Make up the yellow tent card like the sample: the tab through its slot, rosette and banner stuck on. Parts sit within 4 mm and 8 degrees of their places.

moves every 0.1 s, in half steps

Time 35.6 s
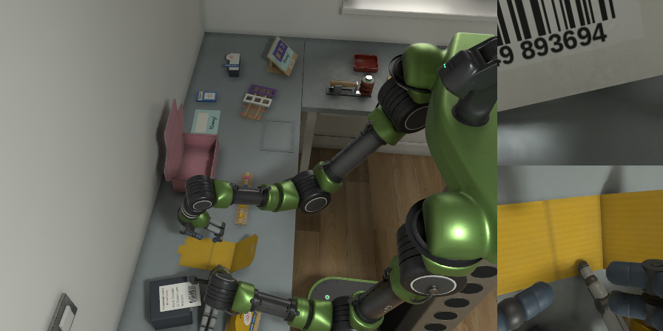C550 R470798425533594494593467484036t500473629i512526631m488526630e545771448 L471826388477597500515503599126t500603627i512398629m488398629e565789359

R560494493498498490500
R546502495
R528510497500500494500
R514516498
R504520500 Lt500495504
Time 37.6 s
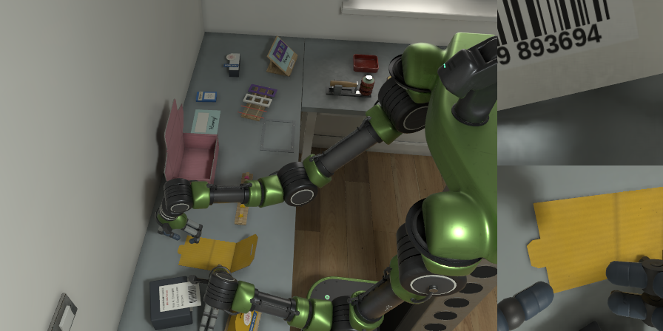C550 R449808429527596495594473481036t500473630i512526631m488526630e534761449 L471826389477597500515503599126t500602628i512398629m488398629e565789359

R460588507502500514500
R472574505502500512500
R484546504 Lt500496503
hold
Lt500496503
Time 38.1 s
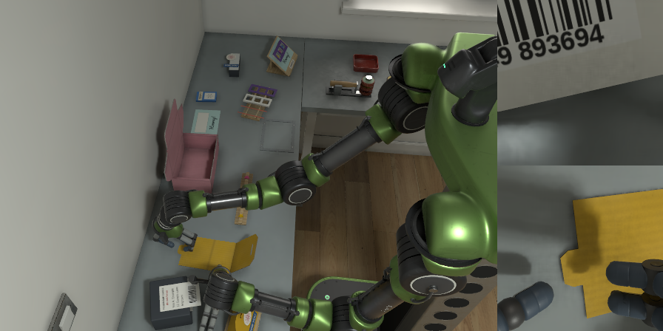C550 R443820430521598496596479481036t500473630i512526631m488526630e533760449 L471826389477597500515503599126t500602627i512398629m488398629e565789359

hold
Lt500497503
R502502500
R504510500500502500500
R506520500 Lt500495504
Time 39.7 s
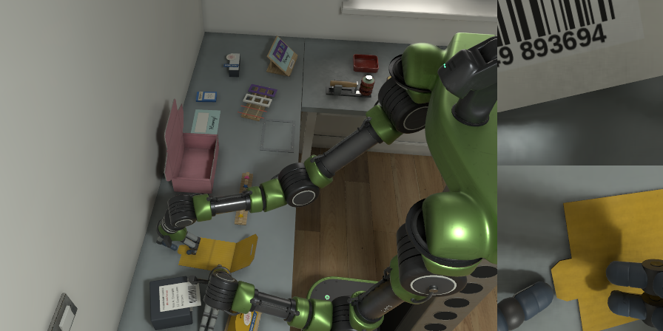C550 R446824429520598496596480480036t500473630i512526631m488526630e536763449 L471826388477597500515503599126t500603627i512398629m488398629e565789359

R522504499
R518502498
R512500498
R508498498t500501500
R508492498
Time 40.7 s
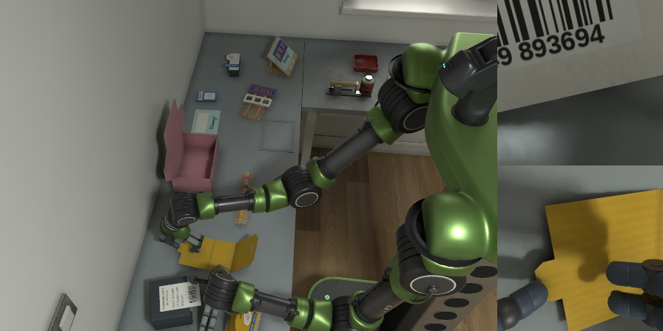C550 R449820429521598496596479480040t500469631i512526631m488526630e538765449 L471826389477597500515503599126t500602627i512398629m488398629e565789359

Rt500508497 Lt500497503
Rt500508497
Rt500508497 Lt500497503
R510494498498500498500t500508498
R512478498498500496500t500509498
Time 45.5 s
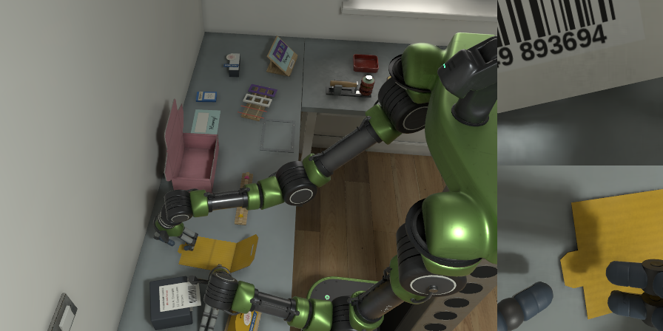C550 R444820431520598496595479478036t500473629i512526631m488526630e534761449 L471826388477597500515504599126t500604626i512398629m488398629e565789359

R506526500498498500500
R506522500
R508516500
R510510500 Lt500492506
R512504498
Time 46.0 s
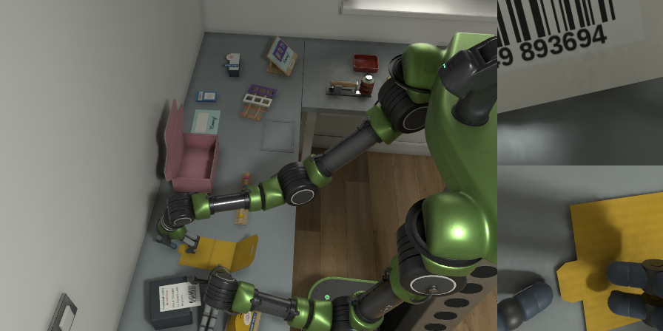C550 R445824431520598495596479479036t500473629i512526631m488526630e535762449 L471826388477597500515503599126t500603626i512398629m488398629e565789359

R518502496
R520502496t500500501
R518502496
R512500498
R508500498t500500501 Lt500495504
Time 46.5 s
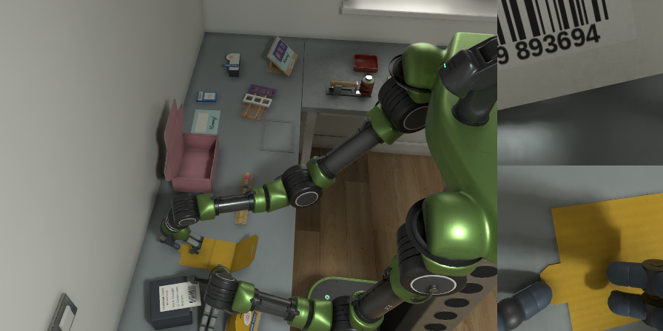C550 R448824430520598495596480479037t500472630i512526631m488526630e538765450 L471826389477597500515503599126t500602628i512398629m488398629e565789359

R506496498
R506490498t500502500
R506482498500500498500 Lt500495504
R504476498500500496500 Lt500495504
R504482498t500504499
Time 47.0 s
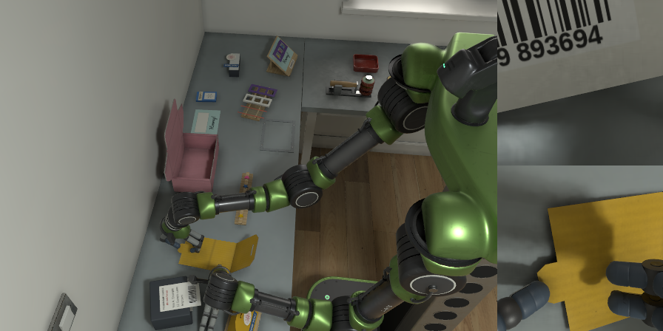C550 R448821430520598495595479479038t500470631i512526631m488526630e538765450 L471826389477597500515503599126t500602627i512398629m488398629e565789359

Rt500505498 Lt500496504
hold
Rt500506498
Rt500506498
R504498498 L502506500
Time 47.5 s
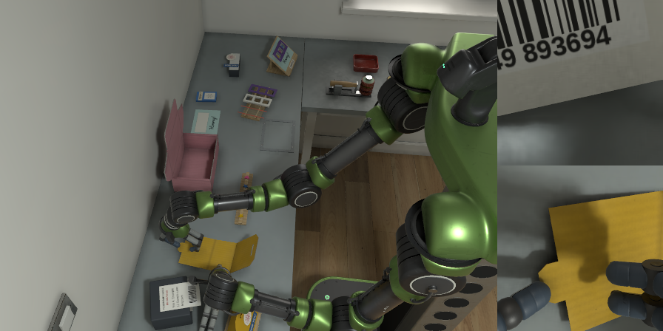C550 R448820430521598495595478479038t500471630i512526631m488526630e538765449 L471826388477597500515504599126t500605626i512398629m488398629e565789359

R506492498t500506498 Lt500493506
R510484498t500506498
R512480498498500498500t500506498 Lt500492506
R512478496498500496500t500507498
R514478496
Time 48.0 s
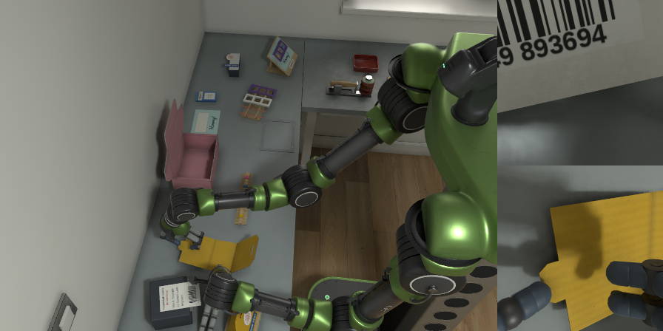C550 R449817430522597495595478479037t500472630i512526631m488526630e538765450 L471826388477597500515503599126t500603627i512398629m488398629e565789359

R516474496500500496500t500507497
R518474494500500494500
R518474494
R516484494 Lt500496503
Rt500505499
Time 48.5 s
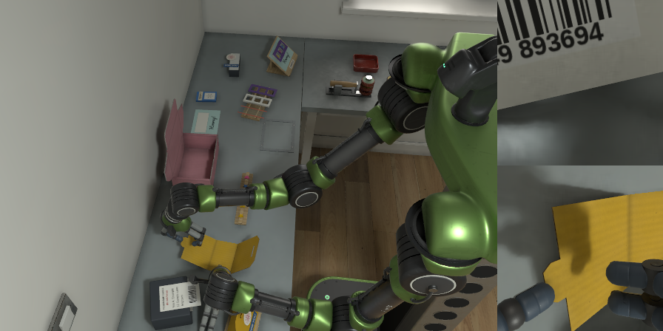C550 R451811430524597495595476479034t500474628i512526631m488526630e538765449 L471826389477597501515503599126t500601628i512398629m488398629e565789359

hold
Rt500504500 Lt500497503
hold
R508502496 Lt500497503
R514492496498500496500t500504500
R520480494498500494500
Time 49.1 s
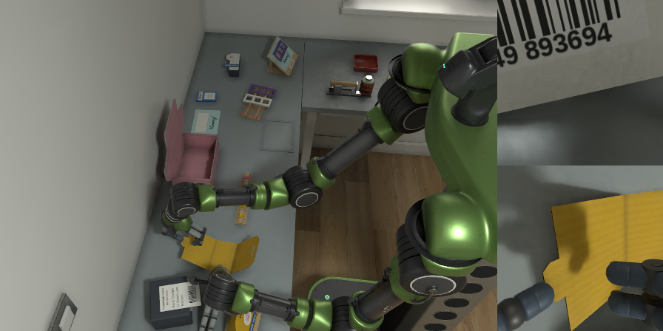C550 R452810430524597495595475479035t500474629i512526631m488526630e538766449 L471826388477597500515503599126t500604626i512398629m488398629e565789359

R526474493498500494500t500504500 Lt500495504
R532470493498498492500
R546466489498498492500t500503500
R554460489498500490500t500502500
R544472491498500492500
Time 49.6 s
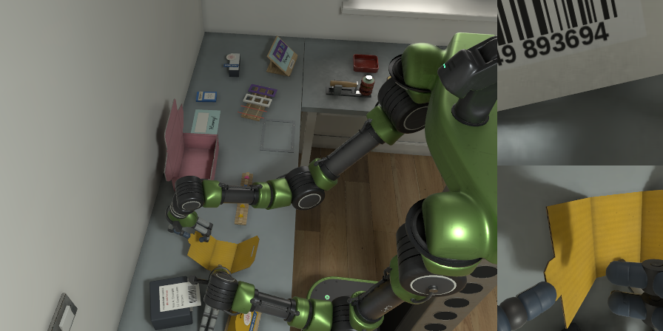C550 R459802428528596494594471479033t500475629i512526631m488526630e540767449 L471826388477597500515503599126t500603627i512398629m488398629e565789359

R526488495t500500501
hold
Rt500498501
hold
R508502500t500497501
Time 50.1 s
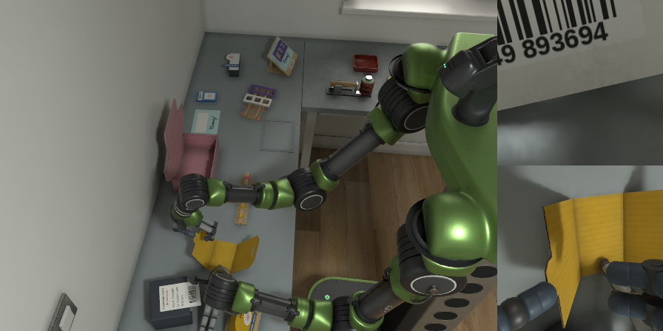C550 R462800427530595493593470479034t500475629i512526631m488526630e541768449 L471826388477597500515503599126t500603627i512398629m488398629e565789359

R530492495500500496500
R556484491498500492500t500498501
R572484488498500490500
R576492488498500488500t500498501
R564500490
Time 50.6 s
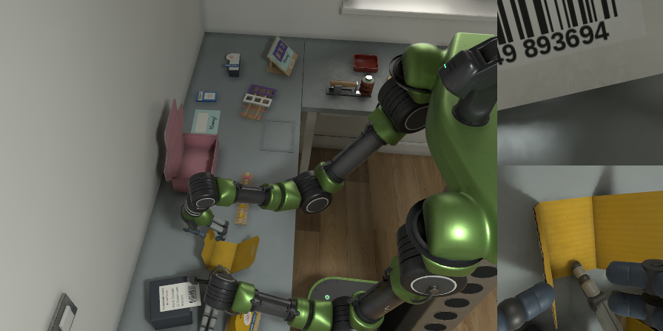C550 R473797425533594492592466479034t500474629i512526631m488526630e546772449 L471826388477597500515503599126t500603627i512398629m488398629e565789359

R550506493500500492500
R530510495
R516516496 Lt500497503
R504522500498500498500
R498522502
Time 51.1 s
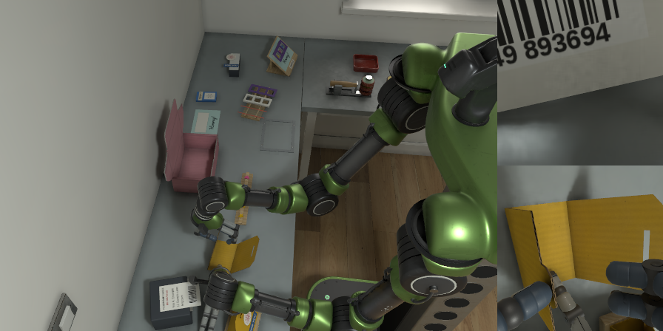C550 R479799424536593492591463480037t500472630i512526631m488526630e551775449 L471826388477597500515504599126t500604626i512398629m488398629e565789359

R498516502 Lt500495504
Rt500501500 Lt500494505
hold
hold
Lt500495504
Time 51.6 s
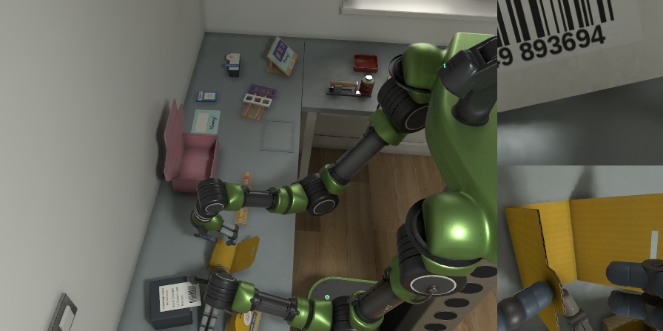C550 R479802424537593492590462480036t500472630i512526631m488526630e551775449 L471826388477597500514504599126t500604626i512398629m488398629e565789359

R502498500t500496500i500504500m500504501
R506496494t500486509i500513509m500513509
R510492488t500478516i500517515m500517515 Lt500495504
R517486478500502500500t500475514i500522514m500522514
R521482472498502502500t500472507i500526508m500525508 Lt500495504
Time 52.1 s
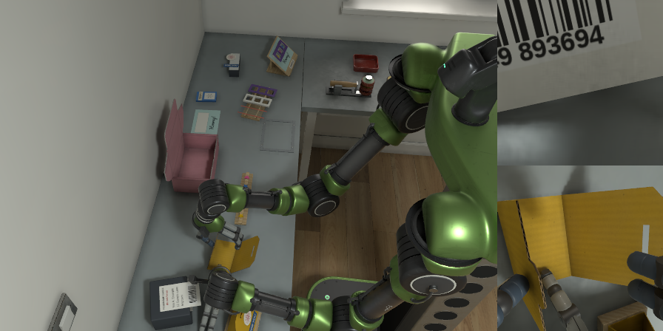C550 R481800422537593491590462479081t500448645i512547645m488547645e551775448 L471826389477597500515504599126t500603627i512398629m488398629e565789359

R527482465498504504500t500468500i500528503m500528503
R533484463500504508500t500473497i500523501m500523501
R533496469502502514500t500484498
R530508481504502520500t500499501
R524518491505500524500t500506503i500501500m500501500
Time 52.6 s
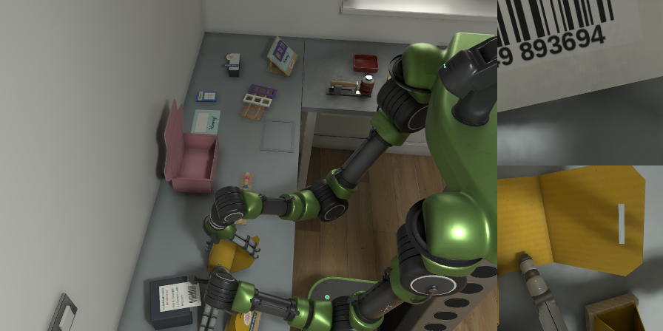C550 R487799415527596491593472477126t500419644i512574647m488574647e558779446 L471826388477597500514504599126t500603627i512398629m488398629e565789359

R522522495505500524500t500508503
R518524496505500524500
R514524496505500524500t500504500
R508524498506500520500
R506520500506500518500
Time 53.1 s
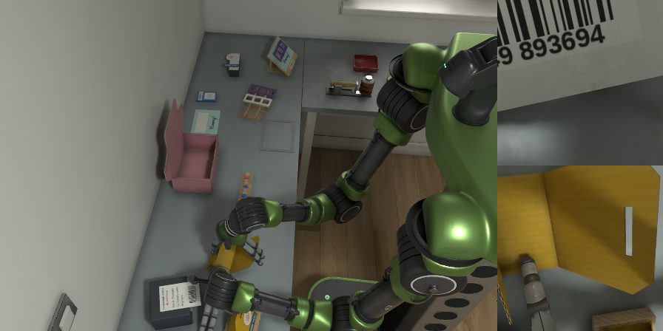C550 R489804414509599496597490476126t500427646i512574647m488574647e569784448 L471826388477597500514504599126t500603627i512398629m488398629e565789359

R504516500504500514500
R502514500502500512500
Rt500499500
R502504500
Rt500499500
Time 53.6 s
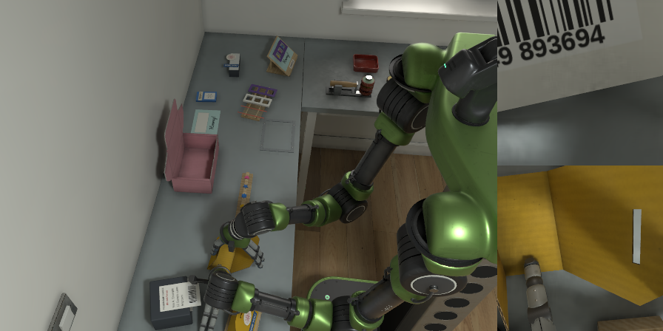C550 R490806414503600497597497476126t500425645i512574647m488574647e574786450 L471826388477597500514504599126t500603627i512398629m488398629e565789359

hold
hold
R498500502t500509501i500492500m500492500
R494500502t500513501i500488500m500488500 L502510498
R492500502502500502500t500502500
R492500502t500495499i500491499m500490499 L502512498
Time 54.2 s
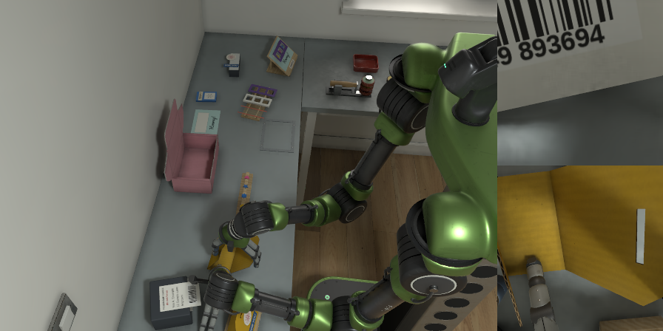C550 R489806415502600497597497476112t500434646i512563647m488563647e573786450 L471826389477597500514503599126t500603627i512398629m488398629e565789359

R494500502i500490499m500490499
R492500504500502502500t500496500i500503500m500489500
R492500504m500488500
R492500504m500487497
R494500502502500502500m500488494
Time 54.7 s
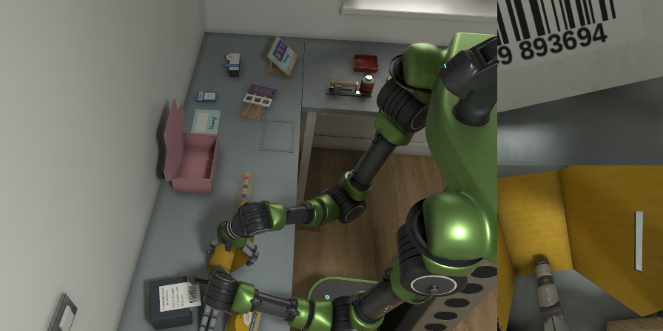C550 R487806415501600498597498475112t500426645i512564647m488547646e572786449 L471826389477597501514503599126t500603627i512398629m488398629e565789359

R494500502m500487487
R492502502t500503501i500499500m500493495
R492500502t500509503i500494501m500498503
R492500502500500502500t500515503i500489501m500498505
R492500502t500515503i500488501m500495503
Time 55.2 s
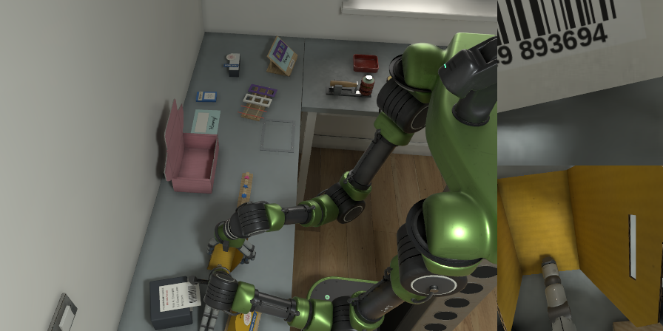C550 R485807415500600499597499475098t500433648i512560648m488537642e572785449 L471826389477597501514503599126t500603627i512398629m488398629e565789359

R494502502t500511502m500494499
R496504502500502502500t500508500i500494500m500494496
R496504502500500504500t500506500i500495500m500495495
R496506502502500504500t500505500m500496495
R496506502t500505499i500495500m500497494
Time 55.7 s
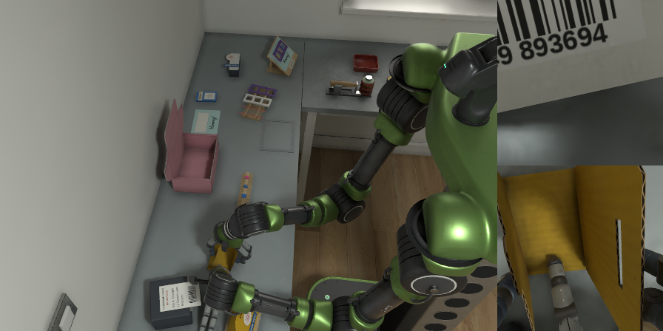C550 R483808416498600499597502475076t500446649i512549648m488528637e572785449 L471826389477597501514503599126t500603627i512398629m488398629e565789359

R496506502502500504500t500505499m500497494
R496506502t500505499i500496499m500498494
R498506502t500509498i500492498m500493494
R498506502500500502500t500508498i500491499m500493496
R496506502500500504500t500509498i500491499m500492498
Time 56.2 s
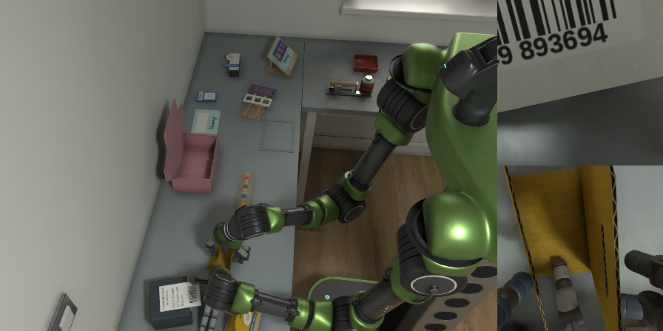C550 R482809416496600500597504475059t500455647i512540646m488522629e572786450 L471826389477597501514503599126t500603627i512398629m488398629e565789359

R496506502t500509498i500491497m500491499
R496506502500500504500t500509498i500492494m500491499
R496506502i500494494
R496504502502500504500t500505499i500497494m500495499
Rt500504500i500498495m500496500
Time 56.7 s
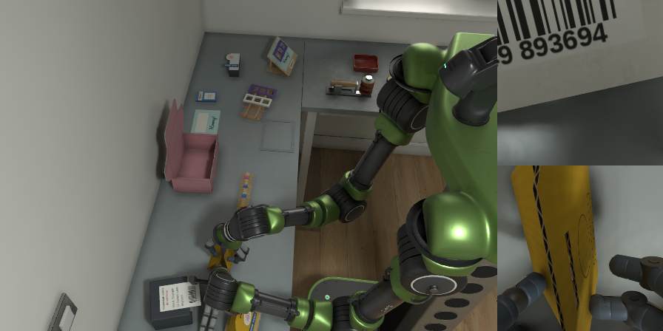C550 R481810416493600500597507475038t500465644i512529640m488512628e573786450 L471826389477597501514503599126t500603627i512398629m488398629e565789359

R500502500t500504500i500499496
Ri500499497m500497501
Rt500503499i500500498m500497500
Ri500500498
Rt500503498
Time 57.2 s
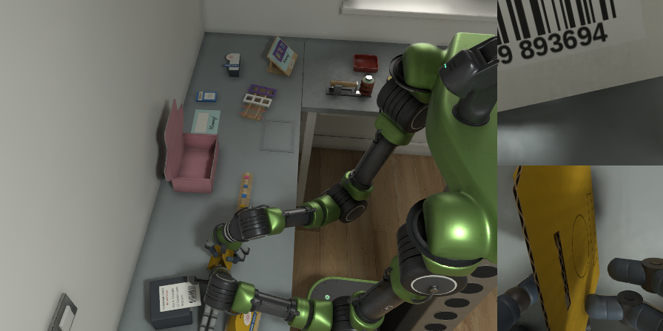C550 R481810416492600501597508475035t500467644i512528635m488510628e573786450 L471826389477597501514503599126t500603627i512398629m488398629e565789359

R506502498
R512504498t500502498i500501499
R512504498
hold
Ri500500499
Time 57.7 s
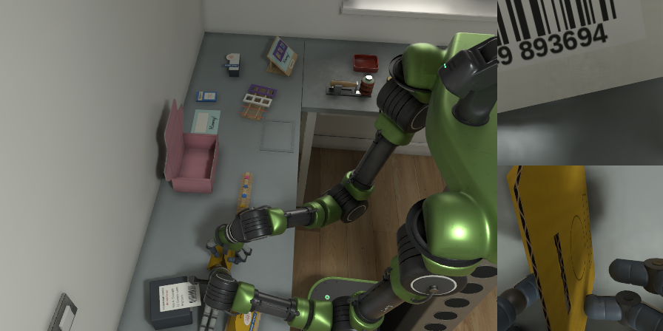C550 R482811416492600501597508475036t500465643i512528634m488509628e575786450 L471826389477597501514503599126t500603627i512398629m488398629e565789359

Rt500504499
Rt500503499
Ri500500499m500498500 Lt500496504
Rt500505495i500498496m500496500
Lt500495504
Rm500495499 L502508500
Rt500503497m500495498 Lt500493506
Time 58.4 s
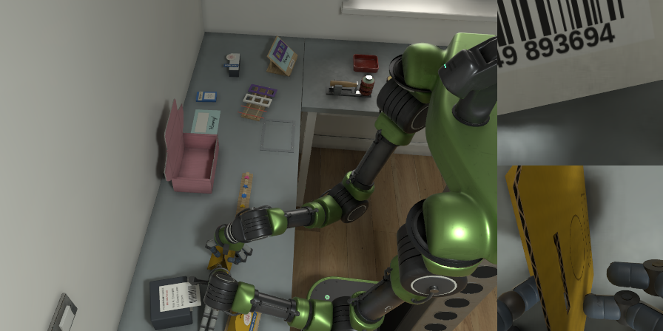C550 R483811416493600501597507475033t500467639i512526629m488508629e575786450 L471826388477597500514503599126t500604626i512398629m488398629e565789359

Rm500494498
Rm500494497
Ri500499500
Rm500494497
Rt500503498 Lt500493506
Rm500493496
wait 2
Rt500504499i500499500 Lt500492506
hold
